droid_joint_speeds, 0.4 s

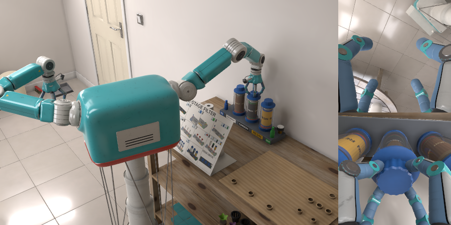R joints -19 121 -44 68 -25 56 152, 177 -790 223, 0 -1 -100, 86 -50 1, 42, tips 0 -28 122, 28 0 122, 0 28 122, -28 0 122. L joints 76 79 -53 125 -73 98 -31, 355 294 347, 0 0 -100, -9 -100 0, 80, tips 0 46 123, 47 0 123, 0 -47 123, -46 0 123. Torso joints 582. Base. Camera -1408 338 1259, 80 -30 -52, -38 -92 -5

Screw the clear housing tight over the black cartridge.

[0.10, -0.04, -0.04, -0.01, -0.09, 0.03, -0.66, 0.57, 0.000, -0.022, 0.001, 0.021, 0.000, 0.001, 0.000, 0.021, 0.002, -0.022, 0.000, 0.002, 0.00, 0.00, 0.00, 0.00, 0.00, 0.00, 0.01, 0.37, 0.000, 0.000, 0.000, 0.000, 0.000, 0.000, 0.000, 0.000, 0.000, 0.000, 0.000, 0.000, 0.000, 0.000, 0.000, 0.000]
